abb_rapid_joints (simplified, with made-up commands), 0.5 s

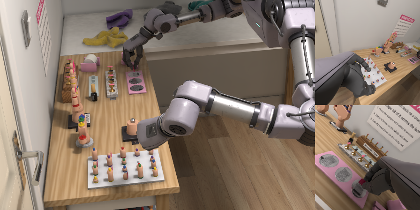R joints -15 55 107 48 -44 7, 453 -477 48, 8 2 -100, 98 15 8, 0, tips 15 40 124, 21 51 125, 5 51 125, -12 43 56, -28 40 51. L joints 3 58 114 95 -68 23, 441 311 182, -29 -67 -69, -96 25 16, 23, tips 15 -20 125, 23 -73 125, 5 -43 74, -11 -40 66, -27 -38 59. Torso joints 489. Base. Camera 565 1565 949, -9 -88 -47, -99 13 -5
T_ROB_R: MoveAbsJ [-14.9,54.6,107.4,47.9,-43.9,7.5], v10, fine, tool0;
T_ROB_R: g_MoveTo 0.0;
T_ROB_R: Set_thumb [15.0,39.8,124.0];
T_ROB_R: Set_index [20.8,51.5,125.0];
T_ROB_R: Set_middle [5.0,50.6,124.8];
T_ROB_R: Set_ring [-11.8,43.3,55.9];
T_ROB_R: Set_little [-27.8,40.3,51.2];
T_ROB_L: MoveAbsJ [2.8,57.9,113.8,95.1,-67.6,23.1], v10, fine, tool0;
T_ROB_L: g_MoveTo 23.4;
T_ROB_L: Set_thumb [15.0,-19.8,124.6];
T_ROB_L: Set_index [22.8,-73.1,125.3];
T_ROB_L: Set_middle [5.0,-43.2,74.3];
T_ROB_L: Set_ring [-11.3,-39.8,65.9];
T_ROB_L: Set_little [-27.1,-37.7,59.4];
Set_torso [488.6];
Set_base [0.0,0.0,0.0];

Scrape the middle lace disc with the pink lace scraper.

T_ROB_R: MoveAbsJ [-17.2,69.0,93.5,83.7,-33.8,-21.2], v300, fine, tool0;
T_ROB_R: Set_thumb [19.0,67.0,111.0];
T_ROB_R: Set_index [19.8,34.6,117.1];
T_ROB_R: Set_middle [5.0,37.3,117.0];
T_ROB_R: Set_ring [-11.7,43.4,55.9];
T_ROB_R: Set_little [-27.6,40.4,51.2];
T_ROB_L: MoveAbsJ [2.7,58.1,113.8,95.2,-67.6,23.0], v10, fine, tool0;
T_ROB_L: g_MoveTo 23.8;
T_ROB_L: Set_thumb [14.3,-19.6,123.8];
T_ROB_L: Set_index [22.8,-73.5,125.3];
T_ROB_L: Set_middle [5.0,-43.2,74.4];
T_ROB_L: Set_ring [-11.3,-39.8,66.0];
T_ROB_L: Set_little [-27.4,-37.6,59.1];
Set_base [0.0,-0.1,0.0];
